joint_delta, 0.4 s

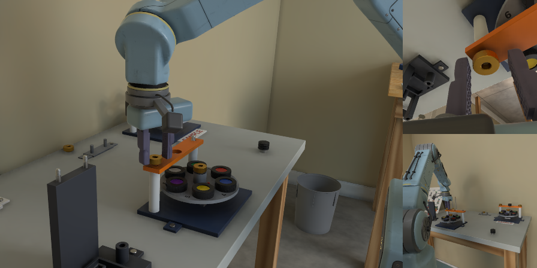R joints -36 43 -4 78 -16 69 36, 560 334 113, 1 -1 -100, -39 -92 0, 34. Torso joints 506. Base. Camera 224 867 367, 39 -86 -32, -90 -43 5

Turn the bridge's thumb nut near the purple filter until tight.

R573486635533402481051500 B500500500
